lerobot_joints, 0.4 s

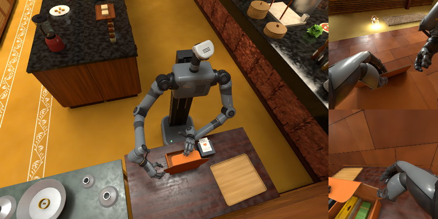R joints 21 43 2 87 86 -70 12, 628 -300 221, -9 74 -66, 99 12 0, 26, tips 17 26 123, 25 68 125, 6 68 124, -13 40 67. L joints 34 22 -76 81 -91 -65 136, 539 -121 218, 89 -41 -21, -24 -2 -97, 11, tips 15 -35 123, 25 -60 125, 6 -64 125, -14 -42 57. Torso joints 728. Base. Camera 882 -341 1419, -52 8 -85, 13 99 2
{"right_j1.pos": 20.7, "right_j2.pos": 43.1, "right_j3.pos": 2.4, "right_j4.pos": 86.6, "right_j5.pos": 86.1, "right_j6.pos": -69.6, "right_j7.pos": 11.8, "right_grip.pos": 27, "right_thumb_x.pos": 16.9, "right_thumb_y.pos": 25.6, "right_thumb_z.pos": 123.3, "right_index_x.pos": 25.4, "right_index_y.pos": 67.8, "right_index_z.pos": 124.7, "right_middle_x.pos": 5.6, "right_middle_y.pos": 67.6, "right_middle_z.pos": 124.3, "right_ring_x.pos": -13.1, "right_ring_y.pos": 40.4, "right_ring_z.pos": 66.8, "left_j1.pos": 34.5, "left_j2.pos": 22.3, "left_j3.pos": -75.8, "left_j4.pos": 80.9, "left_j5.pos": -90.5, "left_j6.pos": -64.8, "left_j7.pos": 136.1, "left_grip.pos": 11, "left_thumb_x.pos": 14.6, "left_thumb_y.pos": -35.1, "left_thumb_z.pos": 122.5, "left_index_x.pos": 24.7, "left_index_y.pos": -60.2, "left_index_z.pos": 124.8, "left_middle_x.pos": 5.6, "left_middle_y.pos": -64.3, "left_middle_z.pos": 124.9, "left_ring_x.pos": -13.5, "left_ring_y.pos": -42.3, "left_ring_z.pos": 56.8, "t1.pos": 728.0, "forward.pos": 0.0, "left.pos": 0.0, "turn_left.pos": 0.0}

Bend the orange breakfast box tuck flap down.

{"right_j1.pos": 21.1, "right_j2.pos": 43.0, "right_j3.pos": 2.4, "right_j4.pos": 86.0, "right_j5.pos": 86.2, "right_j6.pos": -69.5, "right_j7.pos": 11.2, "right_grip.pos": 27, "right_thumb_x.pos": 16.5, "right_thumb_y.pos": 25.7, "right_thumb_z.pos": 123.0, "right_index_x.pos": 25.2, "right_index_y.pos": 67.5, "right_index_z.pos": 124.5, "right_middle_x.pos": 5.6, "right_middle_y.pos": 67.5, "right_middle_z.pos": 124.2, "right_ring_x.pos": -13.1, "right_ring_y.pos": 40.4, "right_ring_z.pos": 67.0, "left_j1.pos": 28.7, "left_j2.pos": 34.9, "left_j3.pos": -73.8, "left_j4.pos": 100.0, "left_j5.pos": -79.9, "left_j6.pos": -60.1, "left_j7.pos": 132.8, "left_grip.pos": 29, "left_thumb_x.pos": 16.6, "left_thumb_y.pos": -26.1, "left_thumb_z.pos": 123.5, "left_index_x.pos": 25.6, "left_index_y.pos": -71.5, "left_index_z.pos": 124.0, "left_middle_x.pos": 5.6, "left_middle_y.pos": -69.0, "left_middle_z.pos": 124.7, "left_ring_x.pos": -13.2, "left_ring_y.pos": -40.4, "left_ring_z.pos": 66.5, "t1.pos": 727.1, "forward.pos": 0.0, "left.pos": 0.0, "turn_left.pos": 0.0}
